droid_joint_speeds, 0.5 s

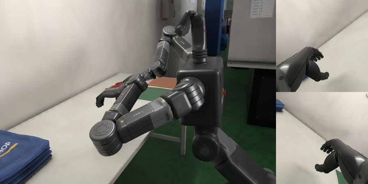R joints 132 36 -126 144 -141 81 -60, 431 -129 968, 38 -1 -92, 92 -3 38, 56, tips 15 11 124, 21 83 126, 4 83 125, -12 83 122, -28 84 109. L joints 70 41 -62 142 24 -104 73, 440 120 968, 38 -1 -93, -92 3 -38, 56, tips 15 -11 124, 21 -82 125, 4 -83 125, -12 -83 122, -27 -85 109. Torso joints 229. Base. Camera -90 1020 1405, 36 -87 -33, -93 -37 -3

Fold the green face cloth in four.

[0.00, 0.00, 0.00, 0.00, 0.00, 0.00, 0.00, 0.42, 0.000, 0.000, 0.000, 0.000, 0.000, 0.000, 0.000, 0.000, 0.000, 0.000, 0.000, 0.000, 0.000, 0.000, 0.000, 0.00, 0.00, 0.00, 0.00, 0.00, 0.00, 0.00, 0.42, 0.000, 0.000, 0.000, 0.000, 0.000, 0.000, 0.000, 0.000, 0.000, 0.000, 0.000, 0.000, 0.000, 0.000, 0.000, 0.000, -0.069, -0.317, -0.022]
